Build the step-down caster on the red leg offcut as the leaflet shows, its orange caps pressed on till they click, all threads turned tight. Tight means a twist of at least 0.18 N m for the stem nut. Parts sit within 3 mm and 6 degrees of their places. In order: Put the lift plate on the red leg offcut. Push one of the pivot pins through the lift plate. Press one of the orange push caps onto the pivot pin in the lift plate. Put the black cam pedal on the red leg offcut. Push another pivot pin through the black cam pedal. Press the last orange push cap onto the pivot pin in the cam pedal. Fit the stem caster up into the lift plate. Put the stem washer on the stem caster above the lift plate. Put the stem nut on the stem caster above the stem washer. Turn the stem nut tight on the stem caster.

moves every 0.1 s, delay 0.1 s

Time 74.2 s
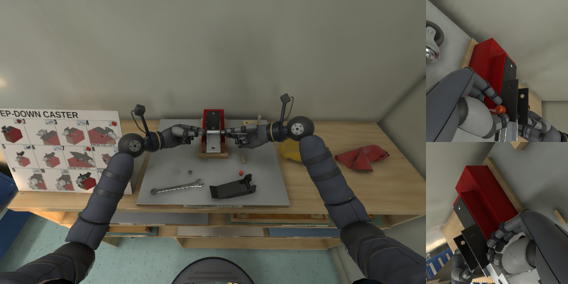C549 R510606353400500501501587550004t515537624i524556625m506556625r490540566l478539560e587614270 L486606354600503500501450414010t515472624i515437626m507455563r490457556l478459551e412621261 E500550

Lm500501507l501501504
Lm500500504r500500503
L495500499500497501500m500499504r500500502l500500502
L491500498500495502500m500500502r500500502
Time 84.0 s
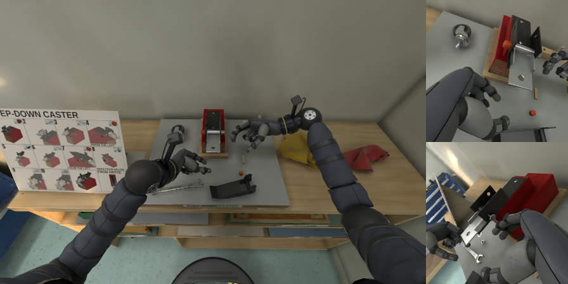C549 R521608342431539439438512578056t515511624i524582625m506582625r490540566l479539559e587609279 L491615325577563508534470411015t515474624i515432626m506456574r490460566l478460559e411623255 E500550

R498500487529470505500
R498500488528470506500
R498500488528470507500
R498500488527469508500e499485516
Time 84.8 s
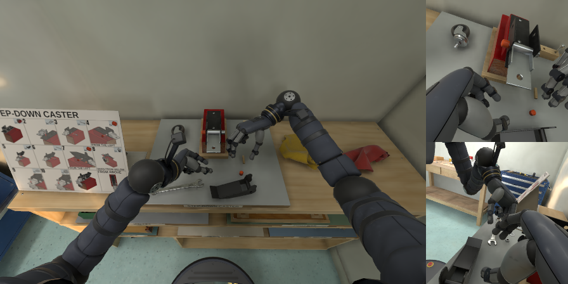C549 R521610332474581447407464492056t515511624i524582625m506582625r490540566l479539559e585597293 L492615325577564508534470411015t515474624i515432626m506456574r490460566l478460559e411623255 E500550

R500503486523467510500e508475513
R500504486521466510500e508472514
R501504486520465510500e507473512
R501505486520465510500e506474510
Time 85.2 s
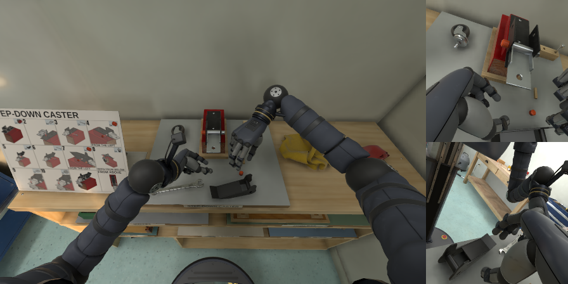C549 R521612326483594470435466432056t515511624i524582625m506582625r490540566l479539559e589585299 L492615325577564508534470411015t515474624i515432626m506456574r490460566l478460559e411623255 E500550

R502506485519465510500e505474509
R502509485517465510500e505476507
R502510485516465509500e503481506
R503510488513470507500e503485504
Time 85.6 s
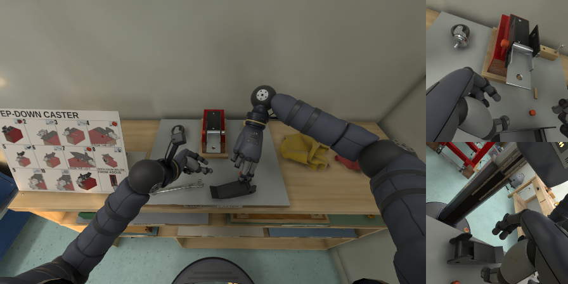C549 R522616321480597488484485402056t515511624i524582625m506582625r490540566l479539559e592575303 L492616325577564508534470411015t515474624i515432626m506456574r490460566l478460559e411623255 E500550

R503509491509478505500e502494501
R502506495505487503500e501499500
hold
hold
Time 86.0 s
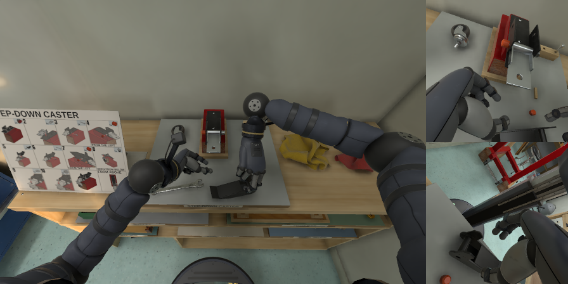C549 R523619317475597495519500402056t515511624i524582625m506582625r490540566l479539559e593571304 L492615325577564508534470411015t515474624i515432626m506456574r490460566l478460559e411623256 E500550

R499500500
hold
hold
hold
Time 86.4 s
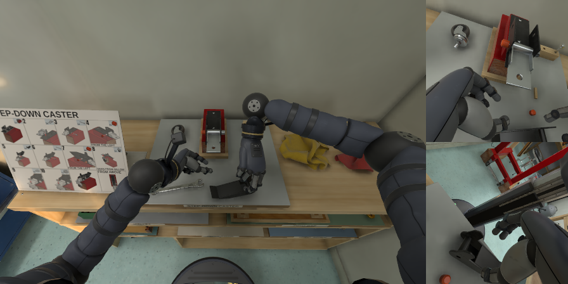C549 R523619317475597495519500402056t515511624i524582625m506582625r490540566l479539559e592571304 L492615325577564508534470411015t515474624i515432626m506456574r490460566l478460559e411623256 E500550

hold
L501501500
hold
L500500500
hold
R500501500
R499508499
R497517498
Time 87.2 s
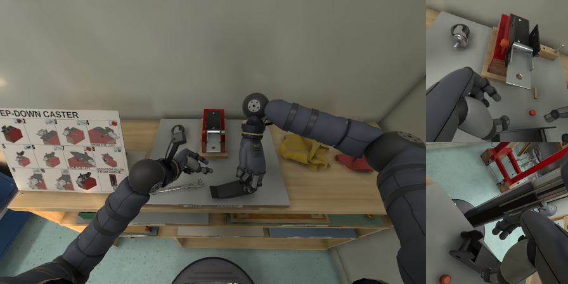C549 R523619317475597495519500402056t515511624i524582625m506582625r490540566l479539559e592571304 L492615325577564508534470411015t515474624i515432626m506456574r490460566l478460559e411623256 E500550

R496523498501499501500
R495525499
R495524498
R495521498
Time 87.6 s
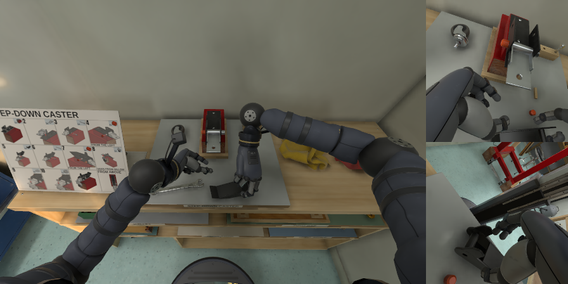C549 R521628316474597495520501402056t515511624i524582625m506582625r490540566l479539559e591575303 L492615325577564508534470411015t515474624i515432626m506456574r490460566l478460559e411623256 E500550

R496516499
R497511500
R498506500
hold
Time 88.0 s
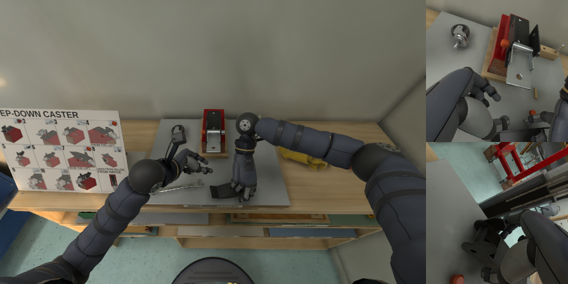C549 R519636316474597495520501402056t515511624i524582625m506582625r490540566l479539559e589579303 L492615325577564508534470411015t515474624i515432626m506456574r490460566l478460559e411623256 E500550

hold
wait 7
Rt500506500i500495500m500495500
hold
Rt500506500i500495500m500495500
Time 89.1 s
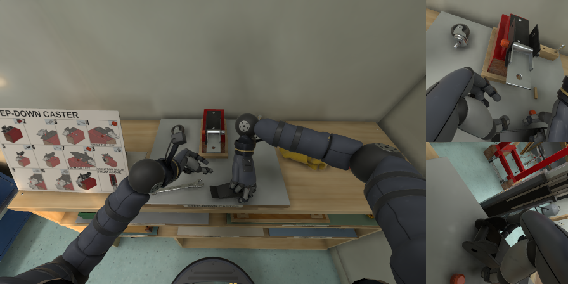C549 R519636316474597495520501402054t515512624i524581625m506581625r490540566l479539559e589579303 L492615325577564508534470411015t515474624i515432626m506456574r490460566l478460559e411623256 E500550

Rt500504500i500495500m500495500
Rt500504500i500495500m500495500
Rt500499500i499500500m500495500
Rt501509499i499497500m500496499r500500499
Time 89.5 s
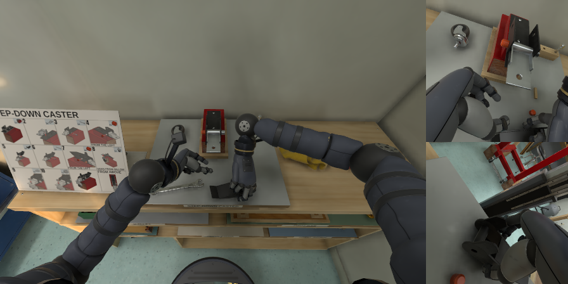C549 R519636316474597495520501402043t515517625i524575625m506575626r490540566l479539559e589579303 L492615325577564508534470411015t515474624i515432626m506456574r490460566l478460559e411623256 E500550

Rt501519496i499492498m500493497r500500497l501501498
Rt502527493i499488497m500489496
Rr500500497l501500497
R501494499t502526493i499487497m500487496r500500497l500500498 L495500500
R502485500r500500497l500500498e504490502 L485500500
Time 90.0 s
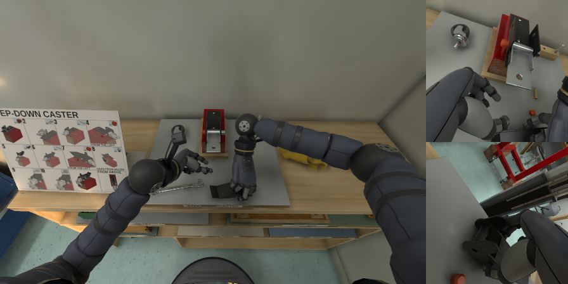C549 R519636316474597495520501402039t515520624i523574625m506574625r490540563l479540557e589579303 L492615325577564508534470411015t515474624i515432626m506456574r490460566l478460559e411623255 E500550

R501470501500504500500r500500497l500500498 L472500500
R498455502499512500500 L461500499
R494446503499520500500r500501497l501501498 L461499499
R489442504499526499500e513478500 L470499500
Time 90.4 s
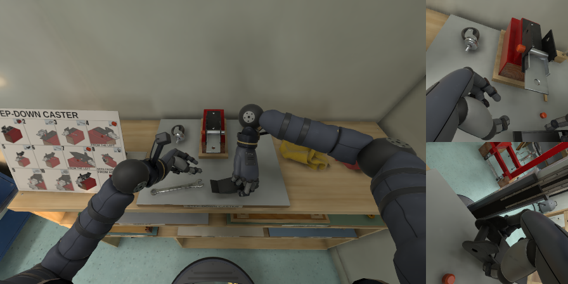C549 R519625316474597497512500401039t516520624i524574625m507574625r490540560l479540554e591574303 L481616325576564508534470411015t515474624i515432626m506456574r490460566l478460559e402619250 E500550

R487444505499530499500r500501498l500501498e512477500 L482499500
R487448507499531500500e511479499 L492500500
R486455512499531500500e508480500
R485461520500531500500r500501499l500501499e503482502
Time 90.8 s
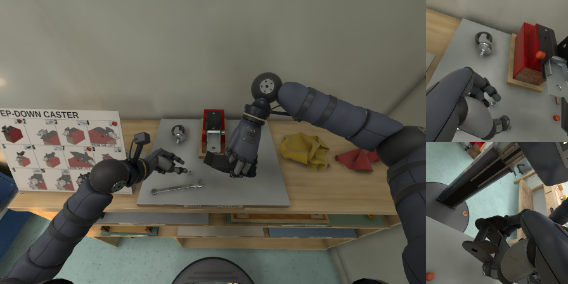C549 R514601319476597507470499405039t516520624i524574625m507574625r490541557l479541552e596565303 L472616325577564508533470411015t515474624i515432626m506456574r490460566l478460559e394616246 E500550

R484469528500531500500e500484503
R484479535500531500500e497487504
R486487540500531500500i499487498r499501499e496490504
R487494544501531500500e493493505
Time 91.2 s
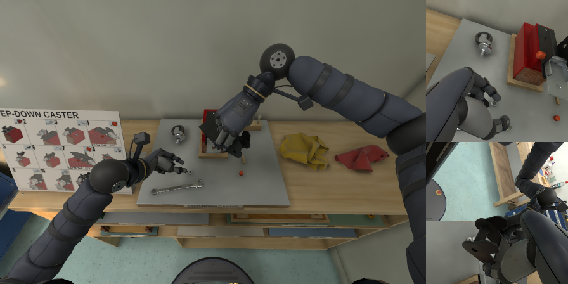C549 R507588331482597516430499428039t516520624i524574625m507574625r490542556l478542551e596558305 L472616325577564508534470411015t515474624i515432626m506456574r490460566l478460559e394616246 E500550

R487500547501531500500e491493506
R487505550501532500500e487493508
R487508552502530500500e482496510
R487510552502527499500e479497510
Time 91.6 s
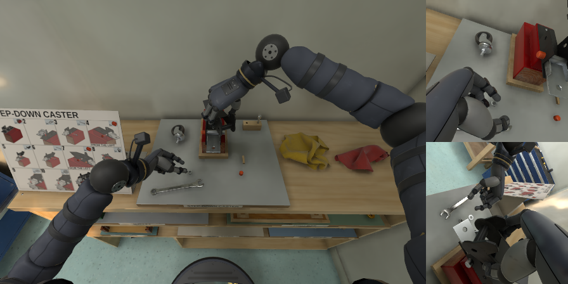C549 R503587349490597522407499462039t516520624i524574625m507574625r490542556l478542551e591555308 L472616325576564508534470411015t515474624i515432626m506456574r490460566l478460559e394616246 E500550

R489509545502521499500e478496510
R492506534502514500500
R496503520502507500500
R499501507
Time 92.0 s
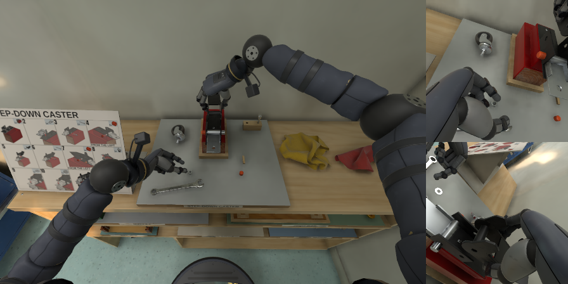C549 R498591371500597525400500499039t516520624i524574625m507574625r490542556l478542551e583553312 L472616325577564508534470411015t515474624i515432626m506456574r490460566l478460559e394616246 E500550

hold
hold
hold
R500507499
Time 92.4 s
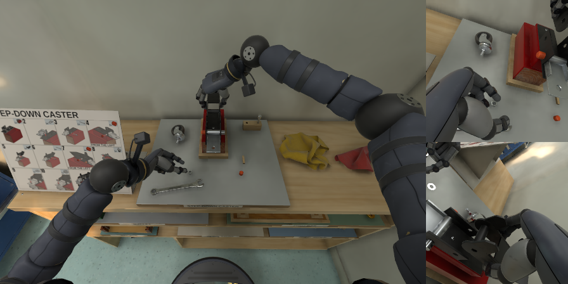C549 R498592373501597526400500501039t516520624i524574625m507574625r490542556l478542551e581553312 L472615325577564508534470411015t515474624i515432626m506456574r490460566l478460559e394616247 E500550

R501516499
R501520499
R501519500
R500516499
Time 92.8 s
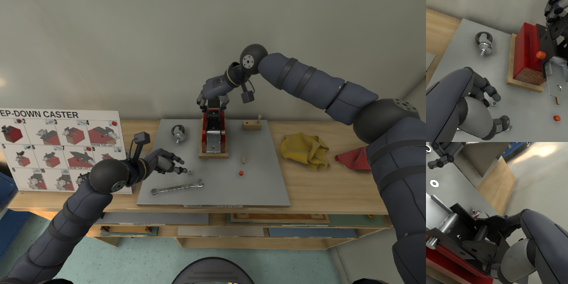C549 R498596373501596526400500501039t516520624i524574625m507574625r490542556l478542551e582557312 L472615325577564508534470411015t515474624i515432626m506456574r490460566l478460559e394616247 E500550

R500511499
R500505499
R500501499
hold
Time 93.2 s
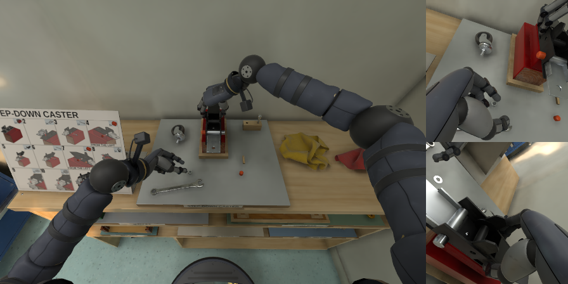C549 R498603373501596526400500501039t516520624i524574625m507574625r490542556l478542551e582560312 L472615325577564508534470411015t515474624i515432626m506456574r490460566l478460559e394616246 E500550

hold
R500500500t501513498i499493499m499493499
Rt501500500i500499500m500499500
Rt500499500i500501500m500501500
Rt500498500i500503500m500503500
Rt500497500i500504500m500504500
Rt500493500i500507500m500507500r500499502l500499501
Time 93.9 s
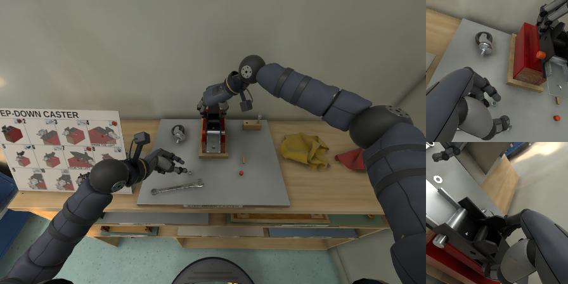C549 R498603373501596526400500501045t516517624i524577626m506577626r490542556l478542551e581560312 L472615325577564508534470411015t515474624i515432626m506456574r490460566l478460559e394616247 E500550

Ri500505500r501497503l500500503
Rt499497500r500499506l500499504
Rr500499504l501497504
Rr500500503l501498505
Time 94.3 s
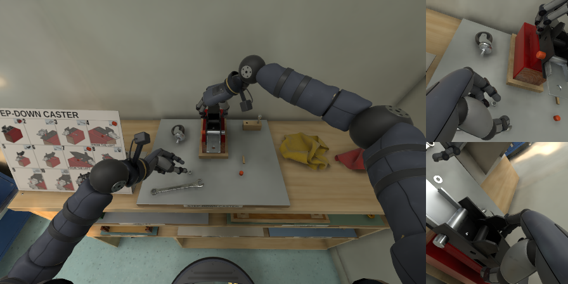C549 R498603373501596526400500501057t515511625i524582626m507583626r490540561l478541554e582560312 L472615325577564508534470411015t515474624i515432626m506456574r490460566l478460559e394616247 E500550

R500494500r500500502 L504501495500500502500
R500484500r500500502 L512502486500500506500
R503474500499502500500r500500502l500500502e502485501 L525503476501500514500
R508469502498504501500r500500502e505481500 L538505467501499524500
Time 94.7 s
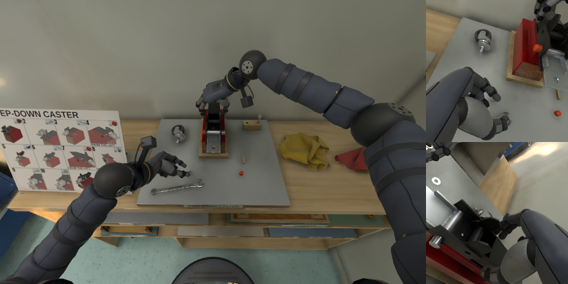C549 R498599373501596526400500502056t515511625i524582626m507583626r490540564l479539559e582558312 L475617321572569508536473411015t515474624i515432626m506456574r490460566l478460559e396617247 E500550

R514473505498505501500r500500502 L541504470501498527500
R519485508497505501500 L535502483501498522500
R522494509497505501500 L530503493501499517500
R521497509497505501500 L528504496501499514500e562514495
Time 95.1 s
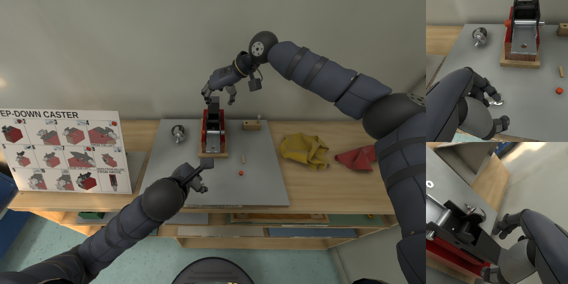C549 R503590375501597523400499508056t515511625i524582626m507583626r490540566l478539560e584553312 L488619312547587511544487411015t515474624i515432626m506456574r490460566l478460559e417623260 E500550

R522498509497506500500 L528505496500499514500e576518469
R535504513496510501500 L537507506499498513500e567506487
R550512519493515502500 L547509523500498511500e548491522
R555525524491518503500 L546509538501499506500e529483542
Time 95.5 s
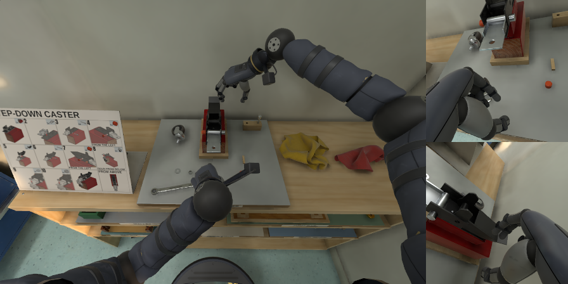C549 R518590381502599517402498522056t515511625i524582626m507583626r490540566l478539560e589553311 L504622313526596512548498412015t515474624i515432626m506456574r490460566l478460559e445628258 E500550

R552533525491518503500 L537508544500500502500e514479547
R547535521492516502500 L525506537e506480540
R543533516494513501500 L516503525e502484529
R533527511496509501500 L508501512e500492515
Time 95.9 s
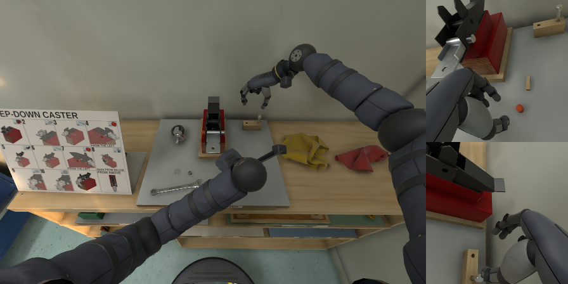C549 R540604389500600503411499546056t515511625i524582626m507583626r490540566l478539560e593558306 L518625328522597512548500412015t515474624i515432626m506456574r490460566l478460559e454619274 E500550

R522519508498505500500 Le499497505
R511510505499502500500
R503503502
hold
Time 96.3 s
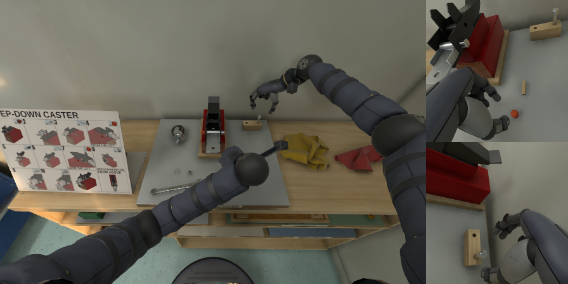C549 R548611392499600500414500552056t515511625i524582626m507583626r490540566l478539560e592561307 L520625330522597512548500412015t515474624i515432626m506456574r490460566l478460559e454617279 E500550

hold
R500505499t500503500i500497500m500496500 L503509501e496499503
R501511500500500499500t500512500i500488500m500488500 L506518502e493498506
R500517500t500512500i500488500m500487500 L507523503e492497508
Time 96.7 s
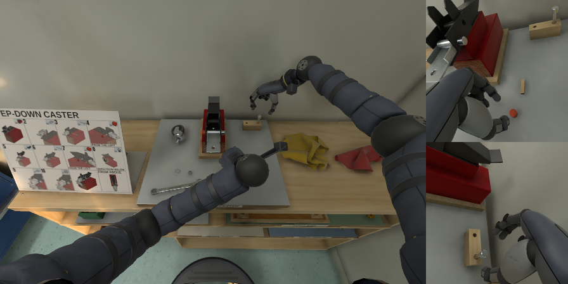C549 R548613392500600500414500552053t515513625i524580626m507580626r490540566l478539560e592562307 L520628331522597512548500412015t515474624i515432626m506456574r490460566l478460559e453617279 E500550

R499518500501500499500t500510500i500494500m500494500 L506523503501500499500e492496507
R500516500t500503500i500496500m500496500 L505519502e494497506
R500511499m500497499 L503513501500500500500e496497505
R500509499t501508498i499493499m500493498r500500499l501500498 L501506500
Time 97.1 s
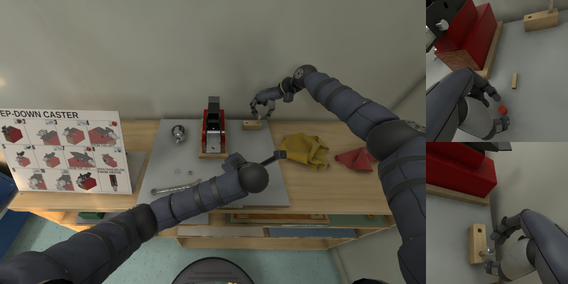C549 R549620392501600501414500552031t515524625i524570626m506570626r490540566l478539560e591565306 L523637332523596513548501412015t515474624i515432626m506456574r490460566l478460559e450615282 E500550

R500507500t500502500i500499500m500499500r500500501l501500500
Rr500500501
R499501500
hold
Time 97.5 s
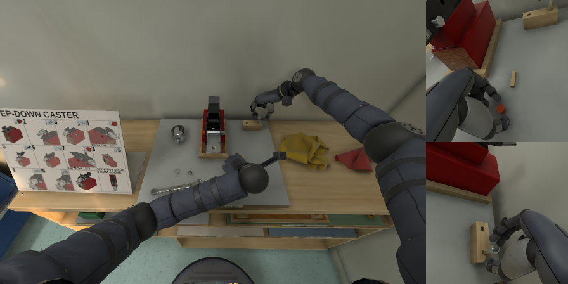C549 R549622392501600501414500552026t515527624i524567626m507567625r490540566l479539560e591566306 L523638332523597513548500412015t515474624i515432626m506456574r490460566l478460559e450615283 E500550

hold
Rt500505500i500495500m500495500 Lt500497500i500505500
Rt500506500i500494500 Lt500496500
Rt500506500i500494500m500494500 Lt500496500i500506500
Rt500505500i500494500m500494500 Lt499496500i500506500
Rt500505500i500494500m500494500 Li500506500
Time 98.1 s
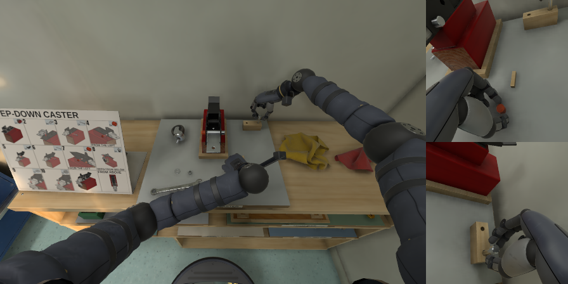C549 R548623392501600501414500552016t515531625i524562626m507563626r490540566l479539560e590566306 L523637332523597513548500412009t515471624i515437626m506456574r490460566l478460559e450615283 E500550

Rt500505500i500493500m500494500 Lt500497500i501506500
Rt500501500i500493500m500499500 Lt500499500
Rt500505499i499497499m500497499 Lt501494498i501507497m500500499l501500500
Rt501512496i498495498m499494497r500501498l500500498 Lt502487496i502513495m500500497r500500497l501500498
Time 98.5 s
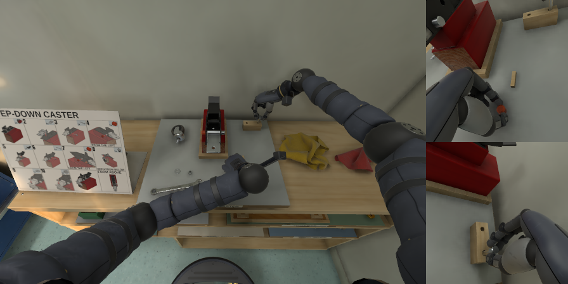C549 R548622392501600501414500552009t515534625i525556627m507558626r490540566l479539560e591566306 L523637332523597513548500412004t515469624i516442626m506456574r490460566l478460559e450615283 E500550

Rt502519493i498494496m499491495r500500497l500500497 Lt502481493i503517492
R500498500t501515495i499494497m499493496r500500497 L500499500t502482494m500500497r500500497l501500497
R500490500r500500497l501500497 L500490500500500499500t502482494i503517493m500500497r500500497e499494508
R500480500500501500500i498494498m500492497r500500497 L500479499500500498500m500500497r500500497l500500498e496488517
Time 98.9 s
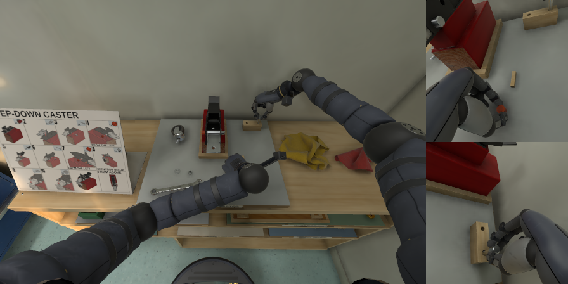C549 R548622392501600501414500552006t516536624i524555625m506558626r490540564l479539557e590566306 L523637332523597513548500412002t515467624i516444625m507456571r490460563l479460557e450615283 E500550

R500474500499502501500r500500497l501501498 L498467495499500493500m500500497r500500497l500500498e491484521
R499473499497503502500r500500497l500500498 L497456489498500487500e488490514
R497475496491509505500 L494450483497501482500m500500497r500499497l500499498e489499503
R495481493485516508500r500501497l500500498 L490450479496501478500e486505495
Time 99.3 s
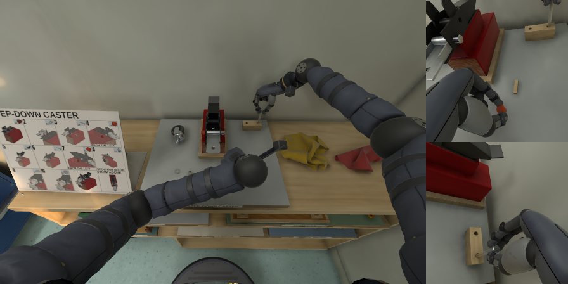C549 R548613392499600499416500554006t515536624i524555625m506558626r490540560l479540554e592562306 L523624330533594512548494412002t515467624i516444625m507456568r490460560l479460554e446610290 E500550

R493487491482519511500 L477456482496500475500t503482494m500500497l500499498e467504496
R492492489481520512500 L464464487495499473500e445501495
R492496489480521512500t500512496r499501499l500501499 L452475493494498471500m500499497r499499499l500499498e433507478
R492497490480521512500 L447483498494498470500e431514456
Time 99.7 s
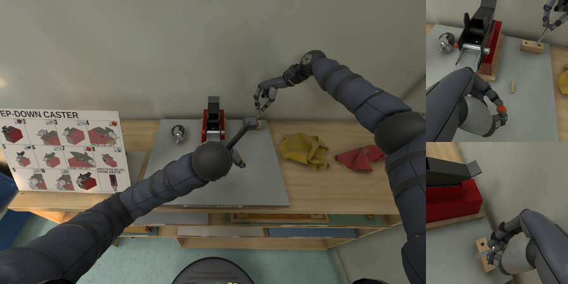C549 R545606387481595477432505574006t515536624i524555625m506558626r490541558l479540553e592560307 L515604322564576507542472413002t515467624i516444625m507456565r490459557l478459552e432611288 E500550

R493498489480521512500 L446490505495497470500e434513443
R494498489480521512500m500491496r500501499l500501499 L449494514495497471500r500498499
R495500489480521512500 L457500529495496471500
R495501490480521512500 L466506543494495471500
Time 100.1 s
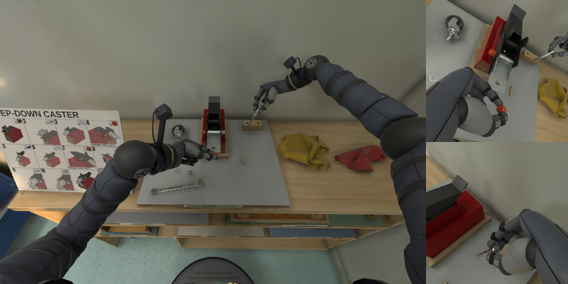C549 R541605382455580460456519588006t515536624i524555625m506558626r490542557l478541552e596562304 L494597324591542504527449418003t515467624i516444625m507455563r490458556l478458551e405615267 E500550

R495502490480520513500 L477511553494494472500
R495502489480520513500e515505488 L486514557494493473500
R494501488480521512500 L494515555494494477500
R494501487480521512500 L500515550495495482500
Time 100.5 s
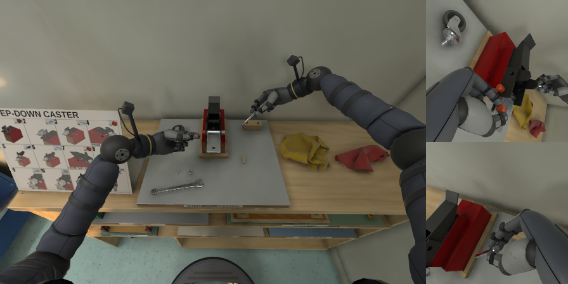C549 R537604377429556458479540589006t515536624i524555625m507558626r490542556l478541551e602565299 L483599346599502510509434425003t515467624i516444625m507455563r490457556l478458551e402618258 E500550

R493501486480520513500 L503511539497496488500
R493501486480520513500 L503507526498498493500
R492501485480520513500 L503503513499499497500
R491501484480520513500 L502501503
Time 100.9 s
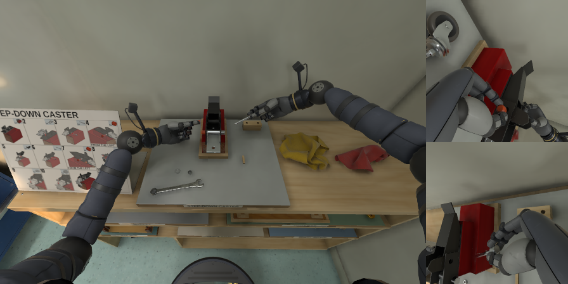C549 R533604372409529470495563578006t515536624i524555625m507558626r490542556l478541551e609567292 L482603363597483516499430429003t515467624i516444625m507455563r490457556l478458551e411619264 E500550

R490500483481519513500
R489500482483517511500
R490500485487513509500
R493500489491509506500e507495493
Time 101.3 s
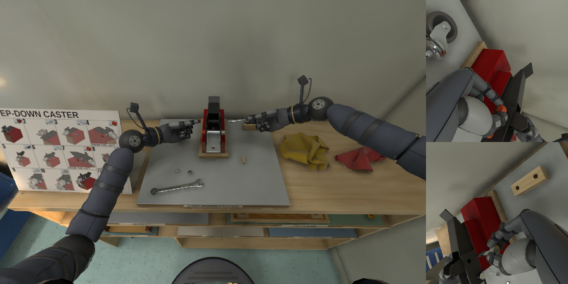C549 R529603366400506493501582558006t515536624i524555625m507558626r490542556l478541551e615568285 L482604364597482516499429429003t515467624i516444625m507455563r490457556l478458551e412620265 E500550

R496500494495505503500
hold
hold
hold
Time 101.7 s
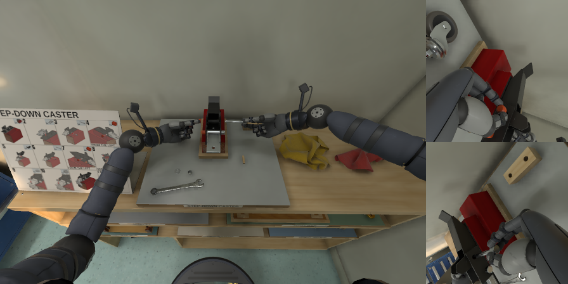C549 R527603363400500502501586550006t515536624i524555625m507558626r490542556l478541551e618567283 L483604364597482516499429429003t515467624i516444625m507455563r490457556l478458551e412620265 E500550

R495500500500499499500
R491500501500499497500
R489499501
R489499500500499499500
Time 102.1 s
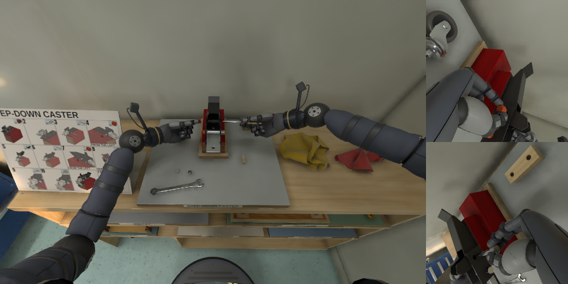C549 R524603364400503501503586550006t515536624i524555625m507558626r490542556l478541551e617566284 L483604364597482516499429429003t515467624i516444625m507455563r490457556l478458551e412620265 E500550

R491500500
R493500500
R495500500
hold
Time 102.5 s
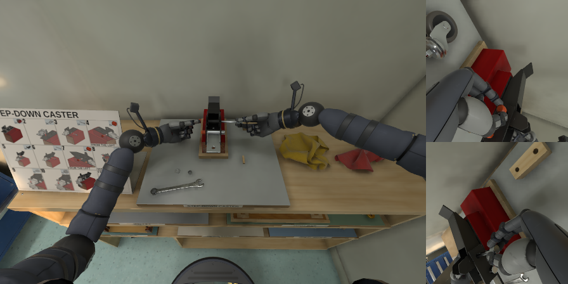C549 R521603363400503500503586550006t515536624i524555625m507558626r490542556l478541551e615566286 L483604364597482516499429429003t515467624i516444625m507455563r490457556l478458551e412620265 E500550

hold
hold
R493500500
R486500500
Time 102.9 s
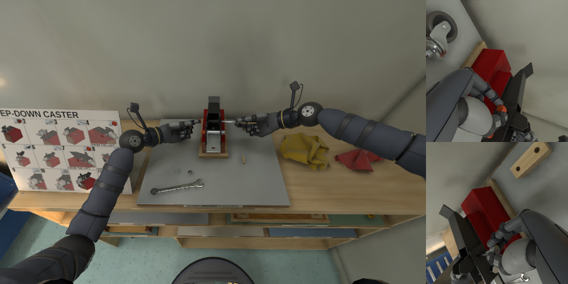C549 R520603364400503500503586550006t515536624i524555625m507558626r490542556l478541551e615566287 L483604364597482516499429429003t515467624i516444625m507455563r490457556l478458551e412620265 E500550

R482500500i499495498m499491495r500501499
R483499500
R484499500
R487500500
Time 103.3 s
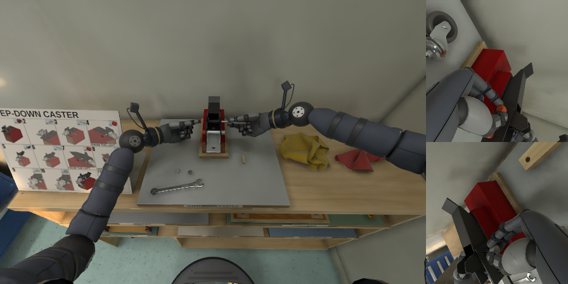C549 R513603364400503500503586550006t515536624i524555625m506558625r490543556l478541551e612566290 L483604364597482516499429429003t515467624i516444625m507455563r490457556l478458551e412620265 E500550

R489500500
R491500500
R494500499t500513495m500491496 Lt504482494i503516494
Rt500514495
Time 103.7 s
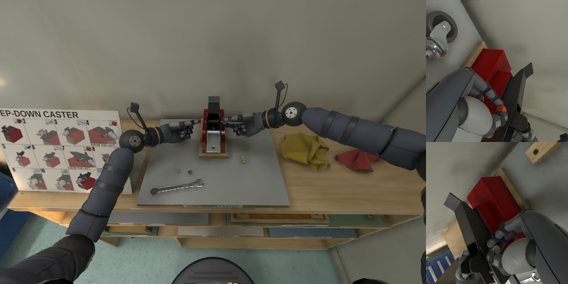C549 R508603364400503500503586550006t515536624i524555625m506558625r490543556l478541551e609566292 L483604364597482516499429429003t515467624i516444625m507455563r490457556l478458551e412620265 E500550

hold
Rm500490495
Rt500511497i499496499m500492497
Rt500504499i500499500m500497499
